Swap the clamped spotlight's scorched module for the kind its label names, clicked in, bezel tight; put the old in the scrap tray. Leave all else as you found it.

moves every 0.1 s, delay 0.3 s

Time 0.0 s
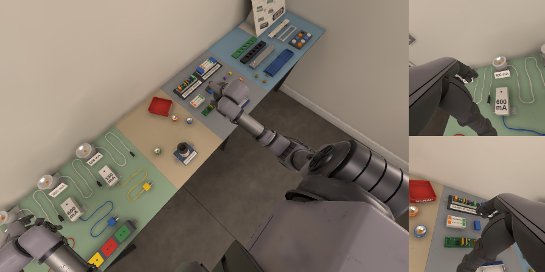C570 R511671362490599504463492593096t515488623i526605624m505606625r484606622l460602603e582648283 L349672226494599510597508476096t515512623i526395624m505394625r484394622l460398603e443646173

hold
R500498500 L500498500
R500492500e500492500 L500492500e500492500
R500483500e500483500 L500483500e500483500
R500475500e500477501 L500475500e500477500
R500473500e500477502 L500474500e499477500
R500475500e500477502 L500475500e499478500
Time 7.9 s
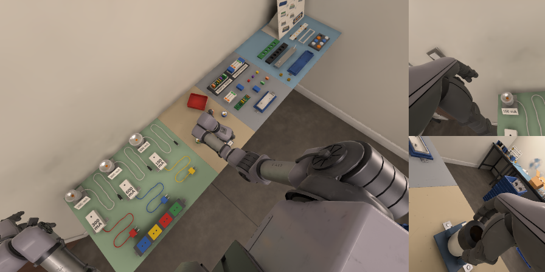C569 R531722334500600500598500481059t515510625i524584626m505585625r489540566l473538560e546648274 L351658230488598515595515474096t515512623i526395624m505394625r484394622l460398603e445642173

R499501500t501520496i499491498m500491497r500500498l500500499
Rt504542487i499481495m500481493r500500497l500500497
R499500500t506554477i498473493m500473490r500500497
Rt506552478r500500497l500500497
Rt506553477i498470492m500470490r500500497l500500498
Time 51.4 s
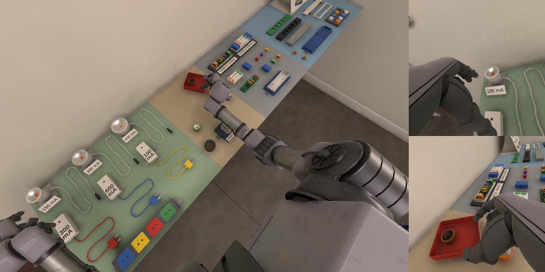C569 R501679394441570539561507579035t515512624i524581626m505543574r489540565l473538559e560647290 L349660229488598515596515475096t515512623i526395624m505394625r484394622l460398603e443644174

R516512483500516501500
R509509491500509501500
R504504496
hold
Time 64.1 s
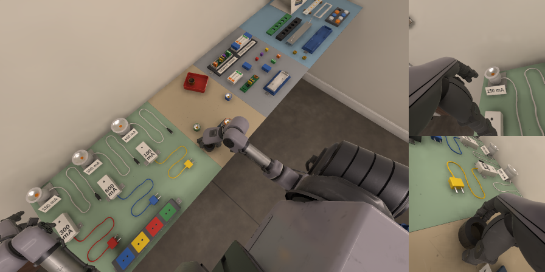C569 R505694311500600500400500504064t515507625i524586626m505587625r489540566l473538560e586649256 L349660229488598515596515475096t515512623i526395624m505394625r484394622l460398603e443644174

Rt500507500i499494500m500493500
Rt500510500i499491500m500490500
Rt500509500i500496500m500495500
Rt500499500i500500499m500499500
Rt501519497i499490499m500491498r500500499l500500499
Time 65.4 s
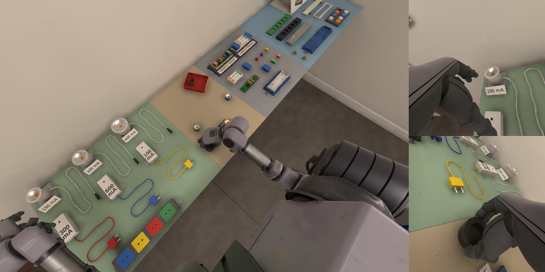C569 R505694311500600500400500504048t514516624i523579625m505579625r489540562l473538556e586650256 L349660229488598515596515475096t515512623i526395624m505394625r484394622l460398603e443644174

R500495500t502512498i499491499m500492498r500501497l500501498e501495499 L500495500e500495500
R500489500t501509499i499493500m500494499l500501498e501489499 L500489500e500489500
R500484500t501511499r500501499e500483499 L500483500e500483500
R500479500t501520497i499490499m500490498e501480499 L500479500e500480500
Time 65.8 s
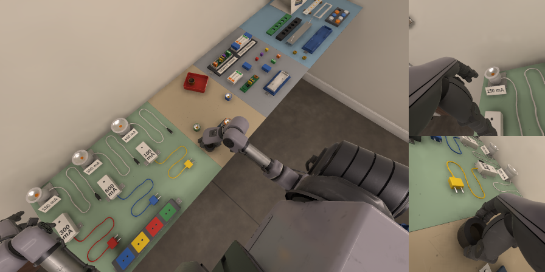C569 R505694311500600500400500504049t515514625i523579625m505578625r488541558l473539553e586650256 L349660229488598515596515475096t515512623i526395624m505394625r484394622l460398603e443644174

R500474500t503534492i499483497m500484496r500501501e501478500 L500475500e499478500
R500473500t504545485i498477494m500479493e501478501 L500474500e499477500
R500476500r500501500l500501500e501478500 L500476500e499478500
R500479500t504543486i498478495e500478500 L500478500e500478500
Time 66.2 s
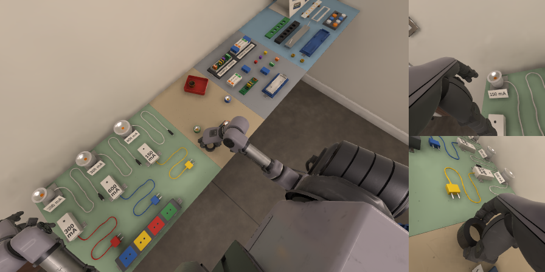C569 R509694311500600500400500504050t515513624i523579626m505577625r488542556l472539551e589649255 L352659230488598515595515475096t515512623i526395624m505394625r484394622l460398603e445643174

R500480500t504539489i498480496m500481494e500478499 L500479500e500479500
R500478500t504535491i499482497m500483495r500500499e500478500 L500479500e500479500
R500477500t504530493i499484497m500485496l500500499e500478500 L500478500e500478500
R500478500t504527495i499486498m500487497e500478500 L500478500e500478500
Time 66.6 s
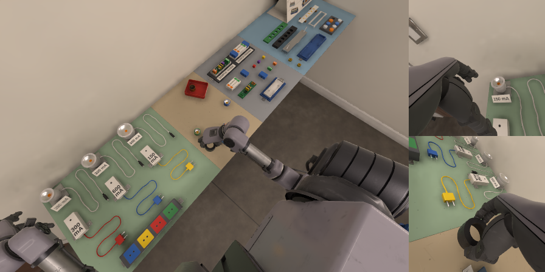C568 R507686310500600500400500504048t514514624i523578625m505577625r488543557l472540551e587643255 L350651228488598515596515475096t515512623i526395624m505394625r484394622l460398603e443637173

R500477500t503523496i499488498m500489497e500478500 L500477500e500477500
R500479500t502520497i499489499m500490498e500478499 L500479500e500479500
R500479500t501517498i499491499m500492498e500478499 L500479500e500478500
R500480500t502520497i499490499m500491498e500478499 L500480500e500479500
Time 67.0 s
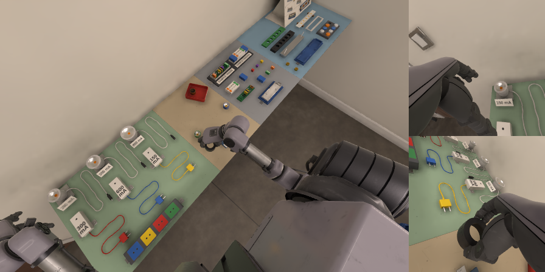C569 R509684313500600500400500504049t515514625i523578626m505577625r488543556l472540550e589642257 L352650232488598515596515475096t515512623i526395624m505394625r484394622l460398603e444636176

R500477500t502526495i499487498m500488497e500478500 L500477500e500478500
R500478500t503532493i499484497m500486496e500478500 L500478501e500478500
R500478500t503536491i499482497m500483495e500478500 L500478500e500478500
R500477500t503537490i499482496e500477500 L500478500e500477500
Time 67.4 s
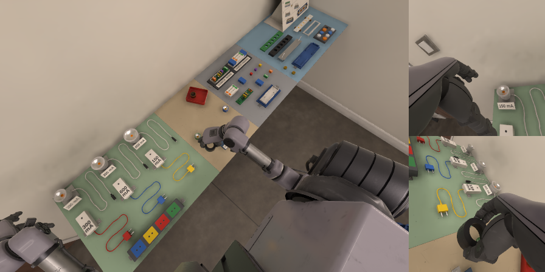C569 R507692311500600500400500505050t515513625i523578626m505577625r488543556l472540550e587649255 L349657232488598515595515474096t515512623i526395624m505394625r484394622l460398603e442643175

R500478500t503536490e500478500 L500478500e500478500
R500480500t503534491e500478499 L500480500e501479500
R500484500t503532492i499483497m500484495e499478498 L500484500e502479500
R500490500t503529494i499485498m500485496e499484498 L500491500e502485499
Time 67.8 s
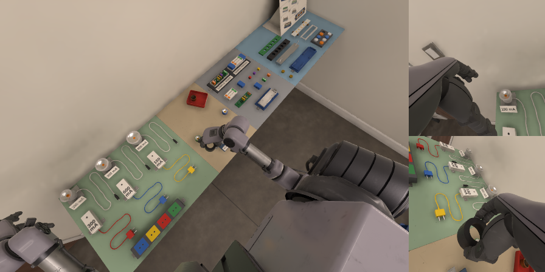C568 R508690313500600500400500504049t515514624i523578626m505577625r488543556l472540550e588648258 L351656232488598515596515475096t515512623i526395624m505394625r484394622l460398603e444642176

Rt503525495i499487498m500488497 L500496500
Rt503523496i499488498m500489497
R500499500t502521496i499489498m500490497
Rt502520497
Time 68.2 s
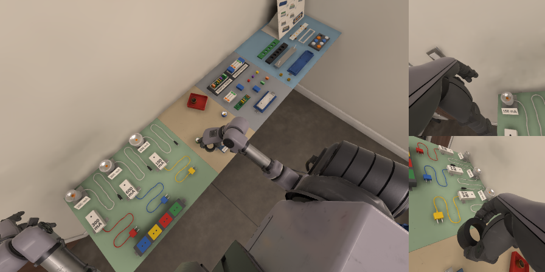C569 R509692310500600500400500505049t515514625i523578626m505577625r488543556l472540550e589647253 L351658230488598515595515474096t515512623i526395624m505394625r484394622l460398603e445642173

Rt502524496i499488498m500489497
R500499501500499500500t502532492i499484497m500485495
R503499504500494500500t503538490i499481497m500482495
R507499507500488500500t503538489
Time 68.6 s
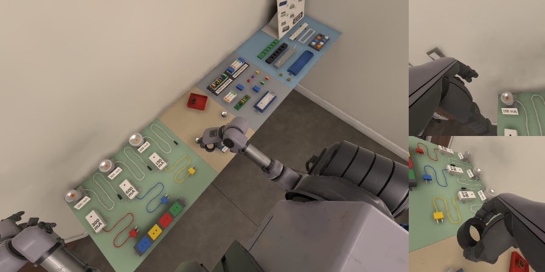C569 R509692310500600500400500505049t515514624i523578625m505577625r488543556l472540550e589647253 L351658230488598515595515474096t515512623i526395624m505394625r484394622l460398603e445642173

R511500512500481500500
R514500516500474500500t504535491
R517501521500468500500t504531493i499483497m500484495
R521504524500463500500t503527494i499485497m500486496
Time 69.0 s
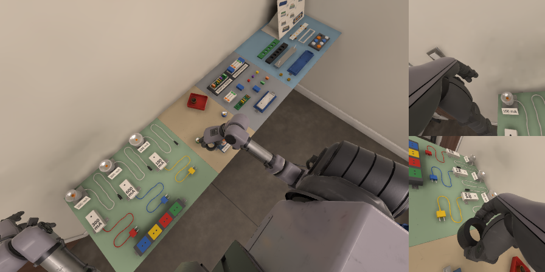C569 R511692311500600500400500493048t514514624i523578626m505577625r488543556l472540550e591646258 L351658230488598515595515474096t515512623i526395624m505394625r484394622l460398603e445642173

R522512524499461500500t503522496i499488498m500488497
R521521524499461500500t502519497i499490499m500490498
R521530524500461500500t502518498m500491498
R521537525500460500500t501520497m500490498
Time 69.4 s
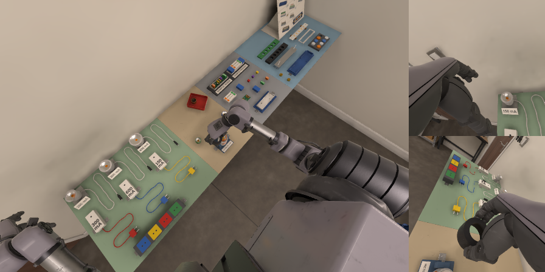C569 R517693319501600501411501455049t515514624i523578626m505577625r488543556l472540550e597640278 L351658230488598515595515474096t515512623i526395624m505394625r484394622l460398603e444642173

R519540522500460500500t502527495i499486498m500487497
R515539517500460499500t503533492i499483497m500484495
R509532509500464499500t503535491
R503525502501469499500
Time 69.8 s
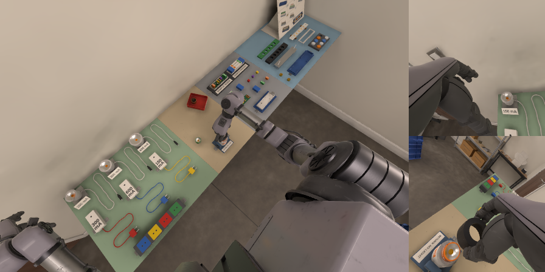C569 R526705329500600500448500414050t515513625i523578626m505577625r488543556l472540550e583641289 L351658230488598515595515474096t515512623i526395624m505394625r484394622l460398603e445642173

R500518499501476499500t503533492
R499512499501482498500t503531493i499484497
R499506500501490499500t502529494i499485497m500486496
Rt502526495i499487498m500488497
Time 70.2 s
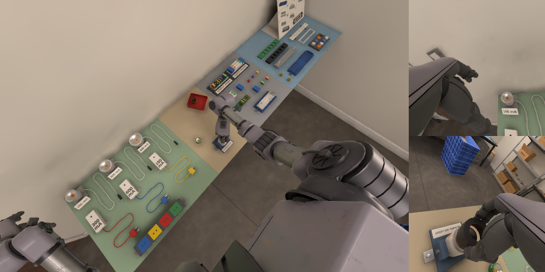C569 R531718334499600499496499400049t515514624i523578626m505577625r488543556l472540550e562643292 L351658230488598515595516474096t515512623i526395624m505394625r484394622l460398603e445642173

Rt502524496i499488498m500489497
Rt502522496i499489498
Rm500490497
R500502500t502525495i499488498m500489497
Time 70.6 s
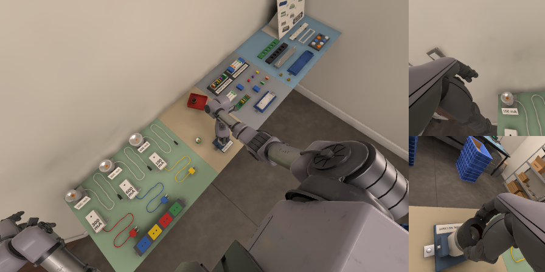C569 R531721333499600500513500401049t515514625i523578626m505577625r488543556l472540550e556643292 L351658230488598515595515474096t515512623i526395624m505394625r484394622l460398603e445642173

R500503500t503530494i499485498m500486496
R499504500t503535491i499482497m500483495
R499504500t503536491
R500504500t503535491
R501504500t504534492
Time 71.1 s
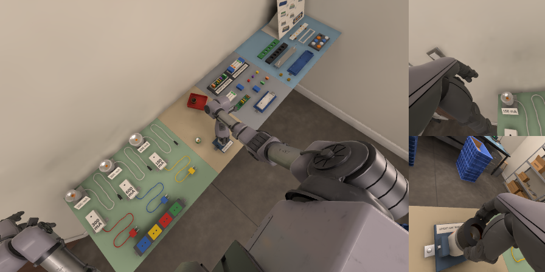C569 R531722333500600500513500401049t515514624i523578625m505577625r488543556l472540550e556643292 L351658230488598515595515474096t515512623i526395624m505394625r484394622l460398603e445642173

Rt504532492i499483497m500484495
Rt503529494i499485498m500486496
Rt503527495i499486498
Rt503525495m500487497
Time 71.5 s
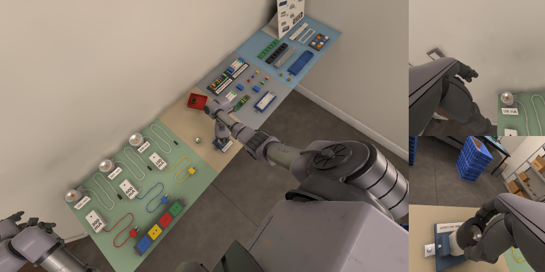C569 R531724333500600500513500401048t514514624i523578626m505577625r488543556l472540550e554642292 L351658230488598515595515474096t515512623i526395624m505394625r484394622l460398603e445642173

R500501500500502500500t503524496i499487498m500488497
R500501500500512500500
R500501500501525500500t503526495
R500502500501540500500t503528494i499485497m500487496
R500502500500552500500t503531493i499484497m500486496
R501502500500558500500t503533492i499483497m500485496
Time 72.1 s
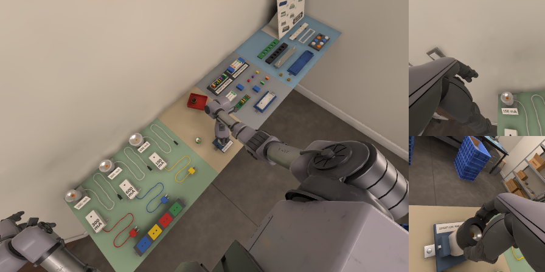C569 R530724333500600500507500400049t515514625i523579626m505577625r488543556l472540550e556642293 L351658230488598515595515474096t515512623i526395624m505394625r484394622l460398603e445642173

R501502499500560501500t503535491m500484496
R501501499500560501500
R501501499500560501500t503534492i499483497
R500502498500560501500t504533492m500485496
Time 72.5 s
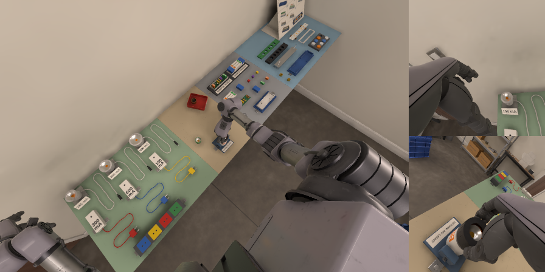C569 R530724333501600500444501417049t515514624i523578625m505576625r488543556l472540550e574643291 L351658230488598515595515474096t515512623i526395624m505394625r484394622l460398603e444642173

R500502498500560501500t504530493i499485498m500486496
R500502498501556501500t504528494i499487498m500487497
R500502498501553500500t504525495i499488498m500489497
R499501497501552500500t503524495
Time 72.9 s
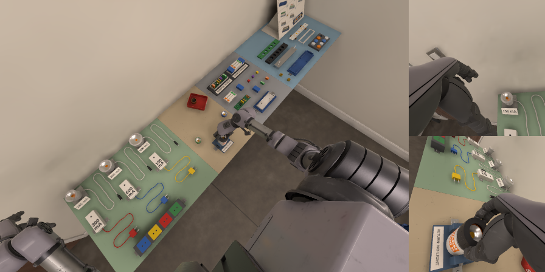C569 R531724334501600500401501487048t514514625i523578625m505576625r488543556l472540550e594641279 L351658230488598515595515474096t515512623i526395624m505394625r484394622l460398603e444642173

R499501497501550501500t503524496
R498502497501550501500t504527495m500488497
R498502498500552500500t505531493i499486498m500486496
R498501498500552500500t505532493i499485498
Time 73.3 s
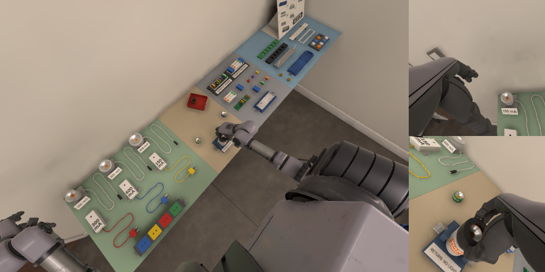C569 R531724334501600500419501559049t514513624i523578625m505576625r488543556l472540550e595645261 L351658230488598515595515474096t515512623i526395624m505394625r484394622l460398603e444642173

R498501498501555500500t506533492i499484497m500485496
R497501498501557500500
R497501499500559500500t506532493
R497501499500561500500
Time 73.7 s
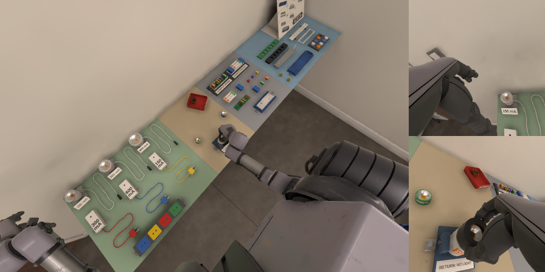C569 R531724334500600499469501595049t513514624i523578625m505577625r488543556l472540550e583649249 L351658230488598515595515474096t515512623i526395624m505394625r484394622l460398603e444642173

R497501499500559500500t506530493
R497501500500559500500t505529494i499485498m500486496
R497501500500560500500t505528494i499486498
R497501500500558500500t504521497i499489499m500490498
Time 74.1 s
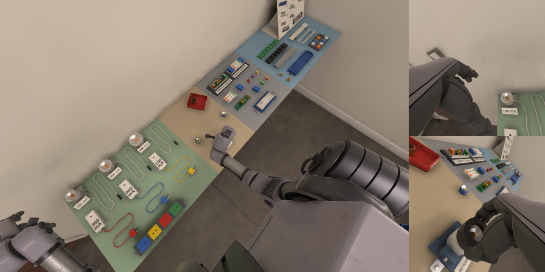C569 R531724333500600500556500583049t514514624i523578625m505577625r488543556l472540550e565652251 L351658230488598515595515474096t515512623i526395624m505394625r484394622l460398603e444642173

R497501501499549499500t501507500i500496500m500496500
R497501501499535500500t500499500i500500499m500500501
R499500502499519500500i500500499m500500499
R500500502500506500500t501499500m500500499
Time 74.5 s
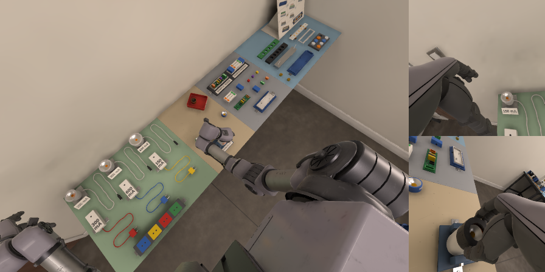C569 R531724333500600501599500514049t515514624i523579625m505577625r488543556l472540550e550650265 L351658230488598515595515474096t515512623i526395624m505394625r484394622l460398603e445642173

R500500501500491500500t501499500i500500501
R500499501500476500500t501497500i500502501m500502500
R500500500500460500500t500494499i501506500m500505500r500499503l500499503
R500500500500448500500t500496500m500506500r500499505l501498505
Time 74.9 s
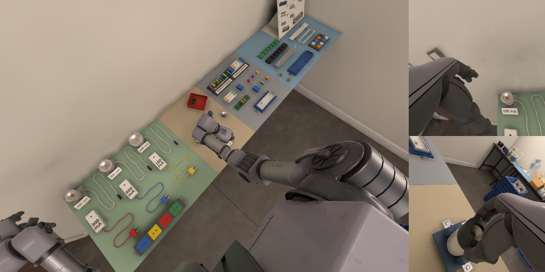C569 R531724333500600500598500483053t514512624i524581625m505580625r488543556l472540550e546648273 L351658230488598515595515474096t515512623i526395624m505394625r484394622l460398603e444642173

R501501499500442500500i500502500r500499505l501497506
R501500499500442500500t500501500m500501500r500499505l500499505
R501500499501440501500r500499505l500500504
R501500500501440501500m500499500r500499504
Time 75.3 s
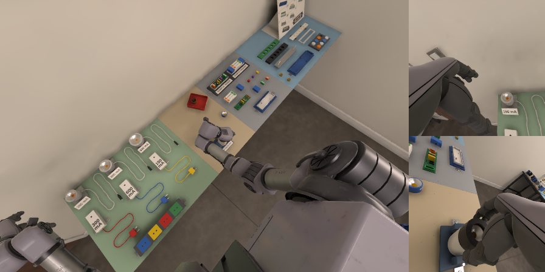C569 R531724334500600499594500533063t515508624i524586625m505585625r488542558l473539553e552651262 L351658230488598515595515474096t515512623i526395624m505394625r484394622l460398603e445642173

R501500500501440501500
R500500501500441501500
R500500500500444501500r500500501
R501499500500446501500
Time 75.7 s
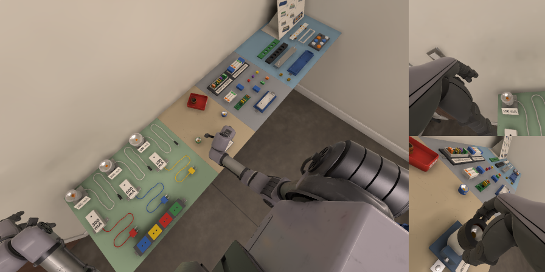C569 R531724333500600499540500592062t515509624i524585626m505586625r489541565l473538559e569651249 L351658230488598515595515474096t515512623i526395624m505394625r484394622l460398603e444642173

R501499500500448501500
R500499501500450501500
R500500501499451501500
R500500501499451501500
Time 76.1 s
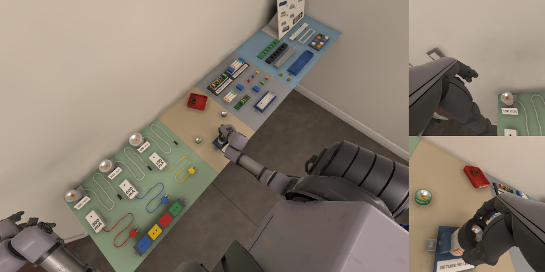C569 R531724333501600499462501592062t515509624i524585626m505585625r489540566l473538559e586648250 L351658230488598515595515474096t515512623i526395624m505394625r484394622l460398603e444642173

R500499501499449501500
R500499500499445501500
R499498500498442501500
R499498501498441501500
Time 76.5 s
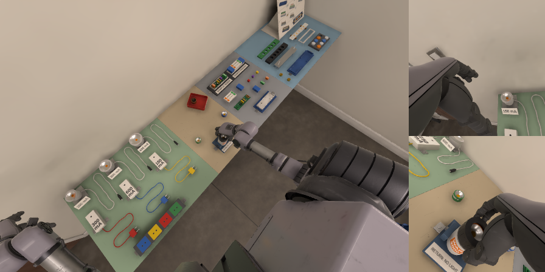C569 R531724333501600501411501546062t515509624i524585626m505585625r489540566l473538559e597644264 L351658230488598515595515474096t515512623i526395624m505394625r484394622l460398603e444642173

R499498501498440500500
R499499500498440500500
R498499499498441500500
R499499499499441499500
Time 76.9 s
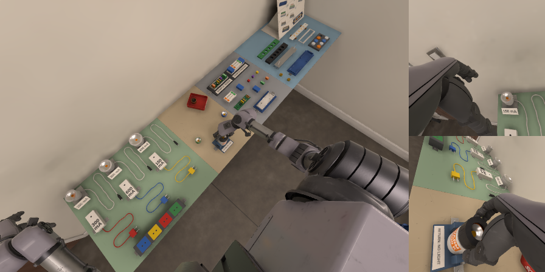C569 R531724334501600501405501469062t515509624i524585626m505585625r489540566l473538559e592641282 L351658230488598515595515474096t515512623i526395624m505394625r484394622l460398603e445642173

R499498500499442499500t500502500i500499499m500498500
R499498499499453499500t500506500i500496499m500495500
R499498499499464498500i500495500
R501499499499481498500t500505500i499494500m500495500
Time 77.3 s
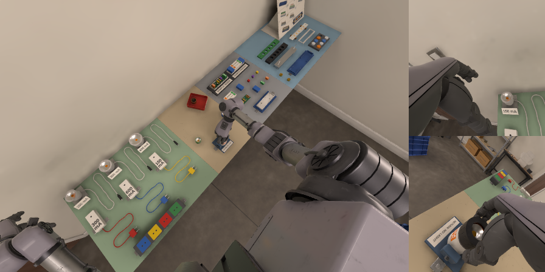C569 R531724334499600501461501408062t515509624i524585626m505585625r489540566l473538559e569643292 L351658230488598515595515474096t515512623i526395624m505394625r484394622l460398603e445642173

Rt500499500m500495500
Rt501509499i500496500r500500499
Rt502532493i499486498m500487496r500500497l500500498
R500500501500502500500t505550482i498477495m500478492
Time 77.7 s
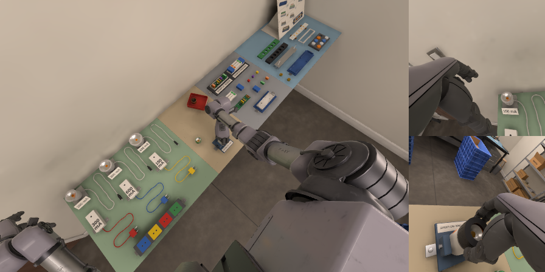C569 R531724334499600500510500400053t515513624i524581625m505581625r489540566l473538559e555642293 L351658230488598515595515474096t515512623i526395624m505394625r484394622l460398603e445642173

R500500500500511500500t506553479i498473494m500475491r500500497l500500497
R500500500500524500500t506550480m500474491r500500497
R500501500500540500500t505545484i498476495m500477493l500500498
R500501500500551500500t505538488i498480496m500480494r500500497l500500498
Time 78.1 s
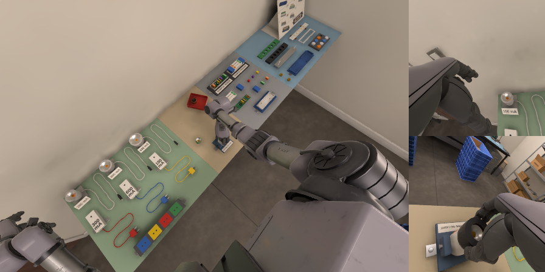C569 R531724334500600500511500401049t515515624i523579625m505579625r489540564l473538558e554642293 L351658230488598515595515474096t515512623i526395624m505394625r484394622l460398603e445642173

R500501500500558500500t504530493i499484498m500484497l500500498
R500501500500560501500t504522496i499488499m500489498r500501497l500501498
R500501500501559501500t503514498i499492499m500492499r500501497l500501498
R500501500501560501500t501511499i499494500m500494499l500501498
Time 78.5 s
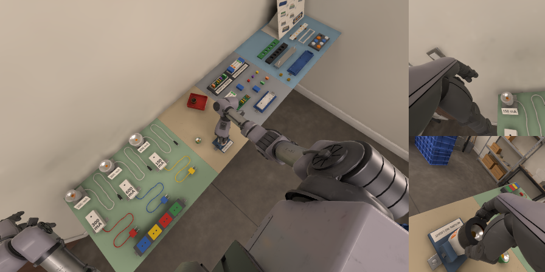C569 R531724334501600500472500404048t514516624i523579625m505580625r489540561l473538555e568642292 L351658230488598515595515474096t515512623i526395624m505394625r484394622l460398603e444642173

R500501500501559501500t500510499m500495499r500501498l500501498
R500501500501558501500t501516498i499492499m500492498
R500501500501555500500t502526495i499487498m500488497r500501500l500501500
R500501500501553500500t503538489i499481496m500482495
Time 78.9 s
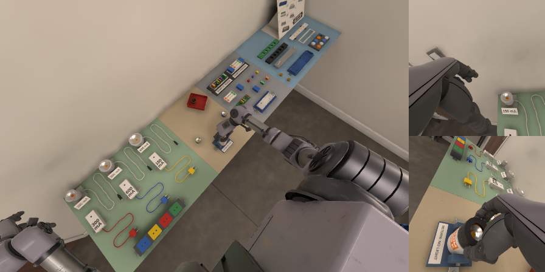C569 R531724333501600500406501467050t515514624i523580625m505580625r488541557l473539552e591641283 L351658230488598515595515474096t515512623i526395624m505394625r484394622l460398603e444642173

R500501500502552500500t503540488i498480496m500481495
R500500501502550500500t503539488
R500500501501550500500t504536490i499482497m500483496l500500499
R500500501501550499500t504532492i499484497m500485496r500500499
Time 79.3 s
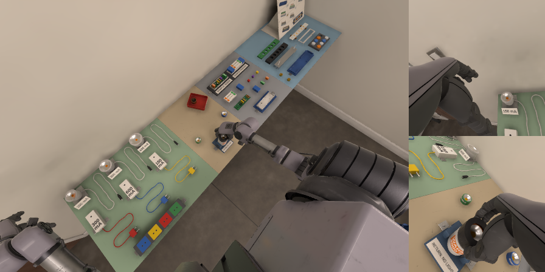C569 R531724333501600498410501544049t515515624i523579625m505579625r488543556l472540552e597643265 L351658230488598515595515474096t515512623i526395624m505394625r484394622l460398603e444642173

R500501501501551499500t503525495i499488498m500488497
R499501501501555499500t502518497i499491499m500491498
R500500501501558499500t502514498i500493499m500493499
R500500501501559499500t502513498i500495499m500495499
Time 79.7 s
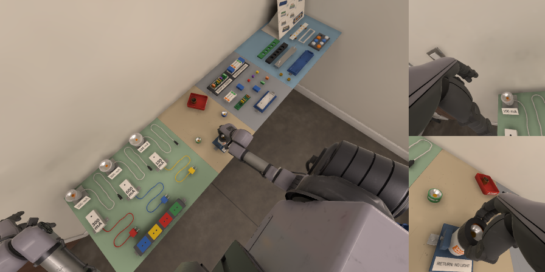C569 R531724333499600498460501592049t515515624i523579625m505579625r488543556l472540551e587648251 L351658230488598515595515474096t515512623i526395624m505394625r484394622l460398603e445642173

R500500501500560499500t502516498i500493499m500494499
R500500501500558499500t502524496i499489499m500490498r500500501l500500501
R500500501500560499500t503536491i499483498m500484496
R500500500499560499500t504540489i499482497m500482495
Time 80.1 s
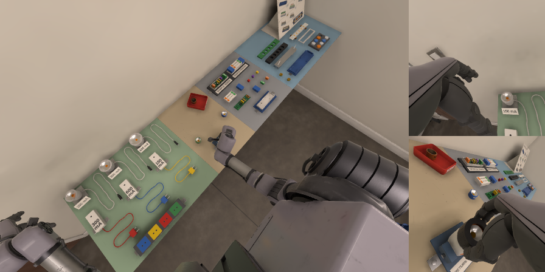C569 R531724333499600500539501592050t515514624i523579625m505579625r488543555l472540551e570651249 L351658230488598515595515474096t515512623i526395624m505394625r484394622l460398603e445642173

R500500500499558499500t504530493i499486498m500486497
R500500500499548499500t502510499i500495499m500495499
R500500500499535499500t501499500i500501500m500501500
R500500500499519500500t501499500
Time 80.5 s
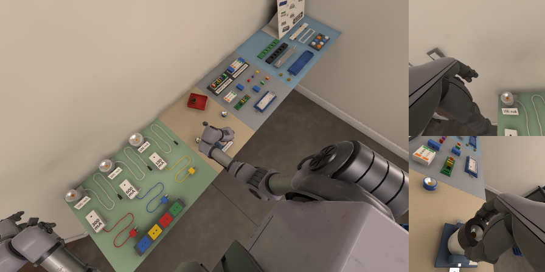C569 R531724334499600501590501543049t513515624i523578625m505579625r488543556l472540552e553651261 L351658230488598515595516474096t515512623i526395624m505394625r484394622l460398603e445642173

R500500500499506500500t501499500i500501500
R500500500499490500500t501499500m500501500
R500500500499476500500t500497500i500503500m500502500
R500501499499460500500t500495500i500505500m500505500r500499502l500499502
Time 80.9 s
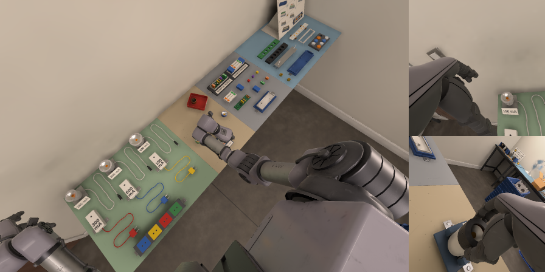C569 R531724334500600501598500483053t514513624i523580625m505581625r488543556l472540552e546648273 L351658230488598515595515474096t515512623i526395624m505394625r484394622l460398603e445642173

R500501499500448500500t500497500m500504500r500499505l500499504
R501501499500442500500i500502500m500502500r500499505l500499505
R501500500501441500500t501500500r500499506l500499504
R500500500501441500500r500499505l500499504
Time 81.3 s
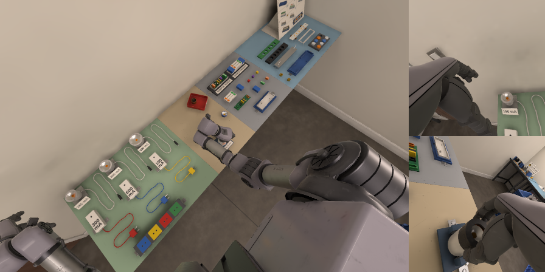C569 R531724334500600500599500513059t514510624i524583625m505583625r488542557l472540552e549650267 L351658230488598515595515474096t515512623i526395624m505394625r484394622l460398603e445642173

R500500499500441501500
R500500500500440501500
R501499501501442501500
R500499500501445501500
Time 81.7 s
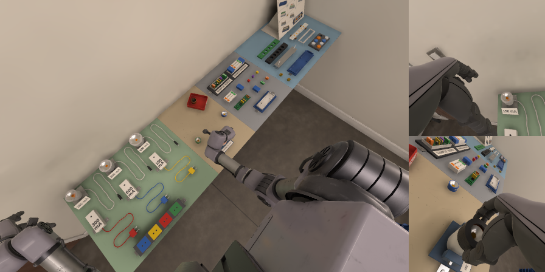C569 R531724334500600499566500575062t515508624i524585625m505585625r489541563l473538557e564652252 L351658230488598515595515474096t515512623i526395624m505394625r484394622l460398603e444642173

R500499500500447501500
R500499501500448501500
R500499502500449501500
R501500501499450501500
